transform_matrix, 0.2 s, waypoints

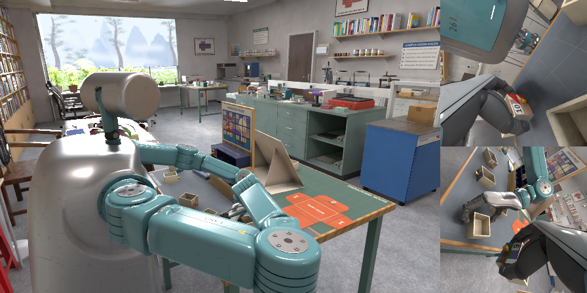R 450 -179 131, 28 -19 -94, 57 82 0, 48, tips 15 15 124, 21 78 125, 4 78 125. L 415 -74 27, 9 -41 -91, 97 22 0, 59, tips 15 -10 125, 21 -84 125, 4 -84 125. Base. Camera 9 -743 628, 44 85 -30, 88 -47 -3
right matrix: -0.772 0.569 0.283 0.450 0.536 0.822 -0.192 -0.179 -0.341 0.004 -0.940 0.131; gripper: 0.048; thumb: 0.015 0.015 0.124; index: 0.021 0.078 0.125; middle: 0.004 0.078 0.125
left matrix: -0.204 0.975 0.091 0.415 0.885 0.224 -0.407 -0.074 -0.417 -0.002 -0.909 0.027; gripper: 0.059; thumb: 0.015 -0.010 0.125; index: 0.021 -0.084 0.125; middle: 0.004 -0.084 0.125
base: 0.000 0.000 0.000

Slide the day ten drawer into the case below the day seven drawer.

right matrix: -0.772 0.569 0.283 0.450 0.536 0.822 -0.192 -0.179 -0.341 0.003 -0.940 0.131; gripper: 0.034; thumb: 0.017 0.035 0.121; index: 0.021 0.065 0.123; middle: 0.004 0.070 0.124
left matrix: -0.205 0.975 0.092 0.415 0.885 0.224 -0.407 -0.074 -0.418 -0.002 -0.909 0.027; gripper: 0.052; thumb: 0.015 -0.014 0.125; index: 0.021 -0.079 0.125; middle: 0.004 -0.079 0.125
